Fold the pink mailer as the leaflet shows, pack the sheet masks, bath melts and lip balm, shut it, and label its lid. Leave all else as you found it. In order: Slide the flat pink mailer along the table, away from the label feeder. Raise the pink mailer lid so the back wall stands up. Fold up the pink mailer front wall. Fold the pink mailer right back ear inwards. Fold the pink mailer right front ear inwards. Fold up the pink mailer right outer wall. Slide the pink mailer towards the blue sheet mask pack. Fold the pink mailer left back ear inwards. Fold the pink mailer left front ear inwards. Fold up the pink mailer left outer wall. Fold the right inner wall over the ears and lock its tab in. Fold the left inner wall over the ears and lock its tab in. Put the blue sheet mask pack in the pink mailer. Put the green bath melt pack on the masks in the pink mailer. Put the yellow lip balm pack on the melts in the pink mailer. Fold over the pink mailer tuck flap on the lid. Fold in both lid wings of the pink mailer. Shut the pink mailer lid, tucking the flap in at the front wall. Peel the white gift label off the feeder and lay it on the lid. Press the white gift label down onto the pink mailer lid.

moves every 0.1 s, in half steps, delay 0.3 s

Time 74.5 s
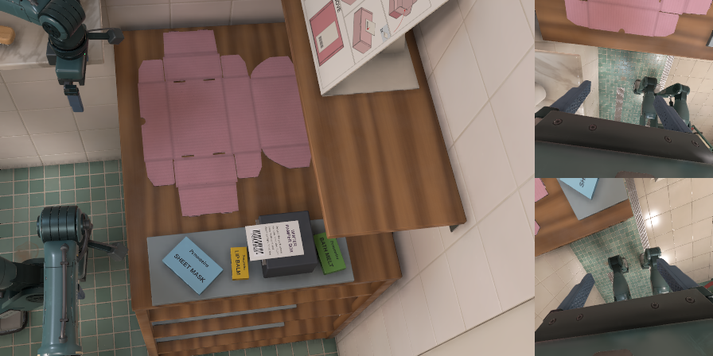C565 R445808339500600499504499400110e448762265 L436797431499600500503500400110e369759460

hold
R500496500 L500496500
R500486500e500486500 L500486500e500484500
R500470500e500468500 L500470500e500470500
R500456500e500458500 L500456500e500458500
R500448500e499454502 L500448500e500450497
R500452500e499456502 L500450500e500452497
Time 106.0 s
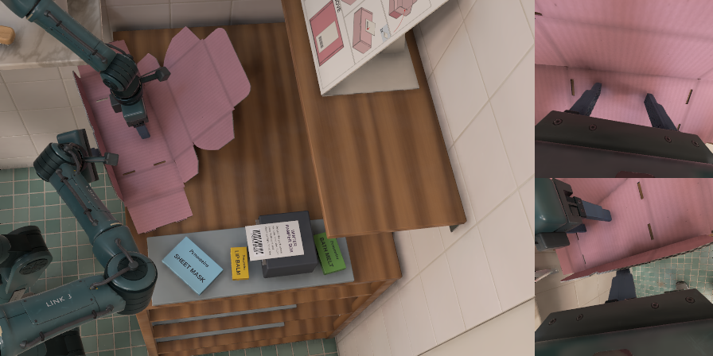C565 R438838411523583551530544415000e470776324 L462848440514599505525501403076e396752458

hold
R503496497500498500500
R512472474496488507500
R521446447493480515500 L490516497
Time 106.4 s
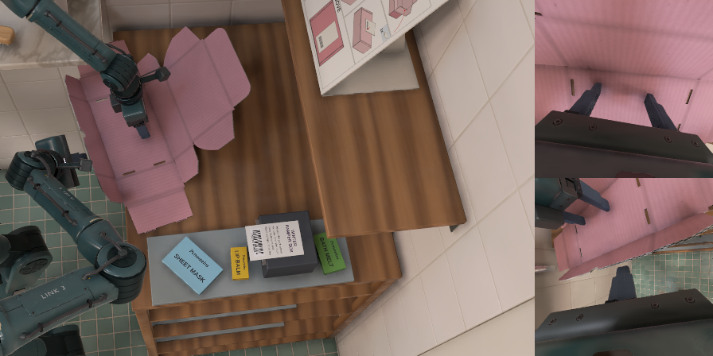C565 R433840410532579552532542415000e466779328 L462848440514599505525501403076e396751458

R526444438492490519500e556450429 L490516497497508503500
R527454444493506523500e541462437 L490516497497514503500
R526472454494526529500 L491516498497518503500
R527484460494544532500 L493516499497518503500
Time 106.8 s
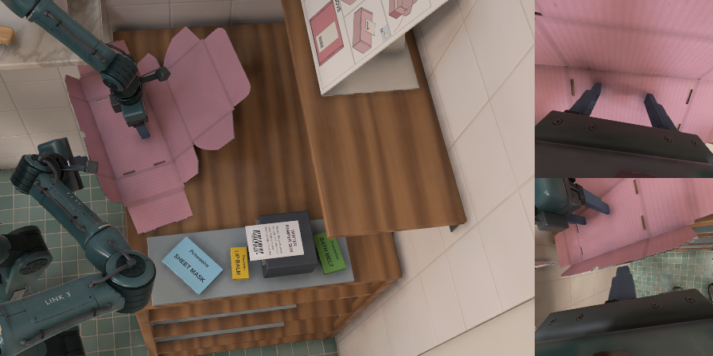C565 R435834404524582552536542417000e472775321 L462848440514599505525501403076e396751458

R527490462493552533500 L496516499499518502500
R527490462493552533500e507510461 L496516499497520500500
R528490464494552532500e508506460 L496516499497520500500
R526492467495548530500e505506460 L497516500499520502500
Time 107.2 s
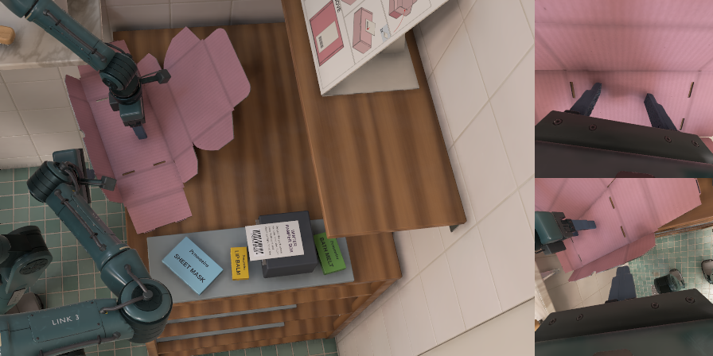C565 R440827393515588545513544411000e478771309 L462848440514599503515501401076e395752459

R518496479496530520500 L500516500499518502500
L498518499497512500500
R502502501500502500500 L497520500497508500500
L497522500
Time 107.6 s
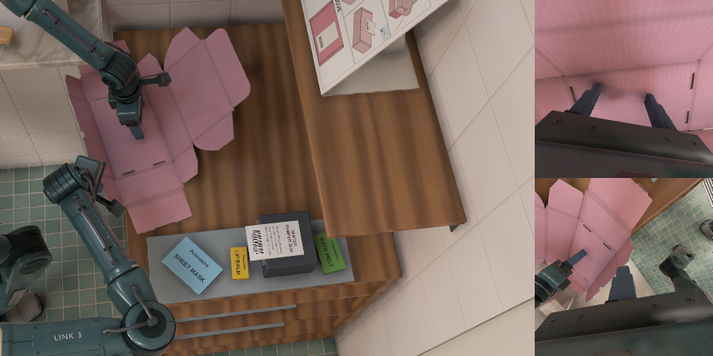C565 R446825385509593537470538413000e480773301 L461848440514599501503501400076e395752459

hold
hold
R545506499500492506500
R591510499501488511500
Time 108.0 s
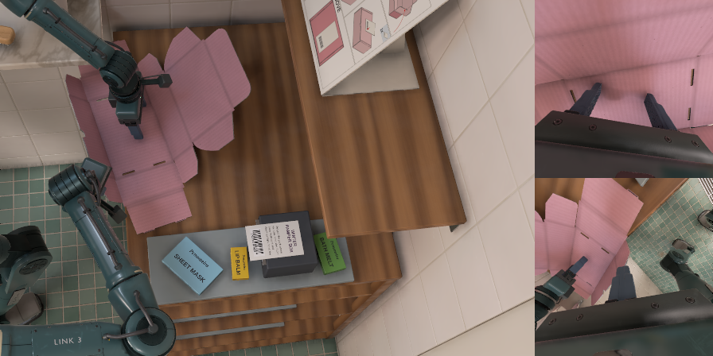C565 R447824384508593536464537414000e480773299 L461848440514599500498500400076e395752459

R611520506500500516500
R604528520498516517500 L497522500
R599534532498528517500e497510513
R597538538500532518500e495510527
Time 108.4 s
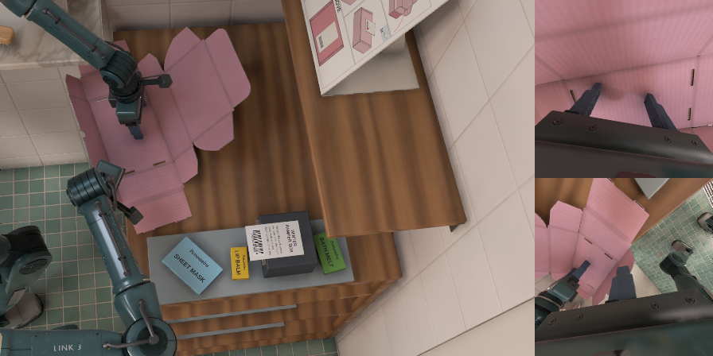C565 R452825384505593536466536413000e481773294 L461848440514599500498501400076e395752459

R598540542500536518500
R595540542497536519500
R595540542497536519500
R591540544500534518500
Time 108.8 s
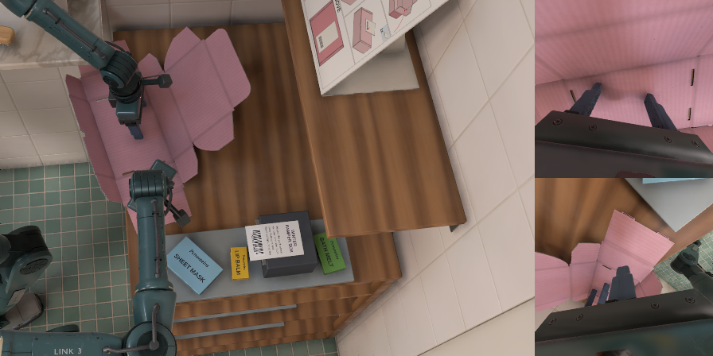C565 R477832389497593536448529420000e480774295 L461848440514599500498501400076e395752459

R569538546506528518500
R541532551513520519500
R507528553521508518500
R485520548527502515500
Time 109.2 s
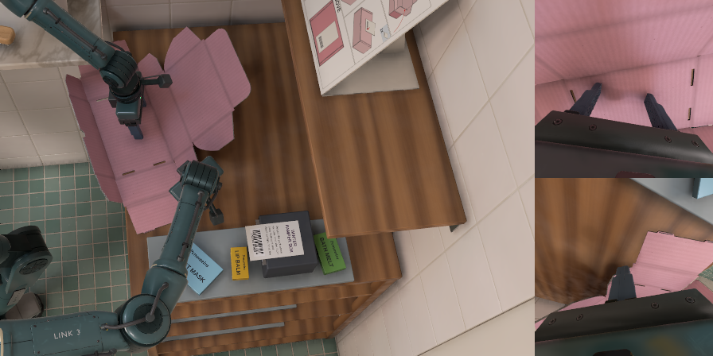C565 R497840398493593536426519436000e476778309 L461848440514599500498501400076e395752459

R473508516522498508500
R467492483511498499500e520518428
R460480476508494488500e526508417
R450472491508492475500
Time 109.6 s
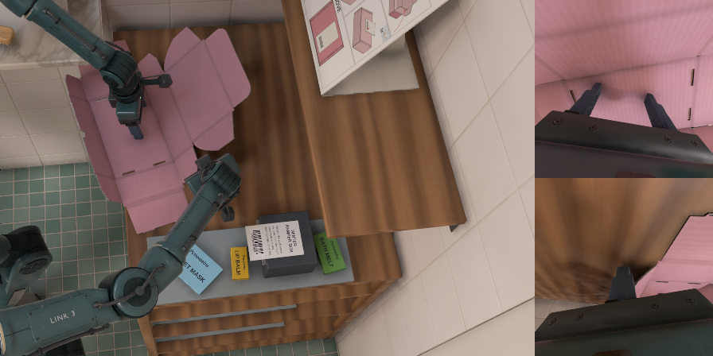C565 R500845409484585550418517445000e470782319 L461848440514599500498501400076e395752459

R446470511509492465500
R445474524507492458500
R450486534501488462500
R455496543496486468500
